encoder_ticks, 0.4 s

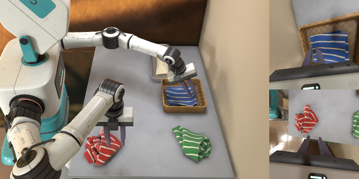R joints 140 59 -120 123 -63 90 -27, 348 -259 142, 0 0 -100, 99 -11 0, 39. L joints 91 3 -94 39 -102 64 -57, 738 67 37, 47 -5 -88, -87 10 -48, 16. Torso joints 301. Base. Camera 357 -829 938, 8 72 -68, 99 -10 0
3638,2724,685,3443,1337,3075,1738,39,3085,2084,982,2491,891,2780,1402,16,301,0,0,2048

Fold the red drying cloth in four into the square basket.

3638,2724,685,3443,1337,3075,1738,39,3088,2087,978,2498,875,2755,1413,16,301,0,0,2048
